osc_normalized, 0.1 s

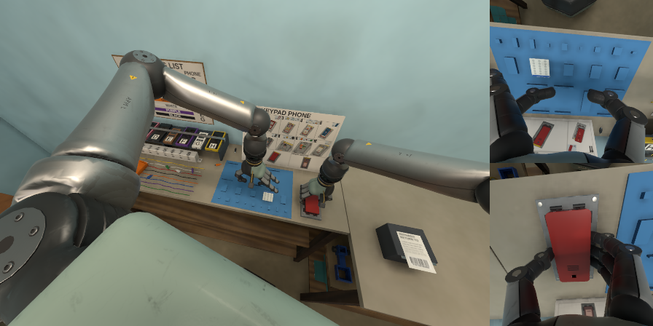R 561 -74 31, 0 1 -100, -24 97 1, 50, tips 0 -34 144, 23 33 146, 0 33 146, -23 34 146. L 478 180 100, 0 1 -100, -25 97 1, 45, tips 0 32 129, 23 -102 130, 0 -31 131, -23 -102 130. Base. Head 27 50. Camera 131 41 687, 57 29 -77, 45 -89 0

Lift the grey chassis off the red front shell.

[0.001, 0.002, 0.007, 0.000, 0.000, 0.000, 0.45, 0.000, 0.000, 0.000, 0.000, 0.000, 0.000, 0.000, 0.000, 0.000, 0.000, 0.000, 0.000, 0.000, 0.000, 0.000, 0.000, 0.000, 0.000, 0.27, 0.000, 0.000, 0.000, 0.000, 0.000, 0.000, 0.000, 0.000, 0.000, 0.000, 0.000, 0.000, 0.000, 0.000, 0.000, 0.000, 0.000]
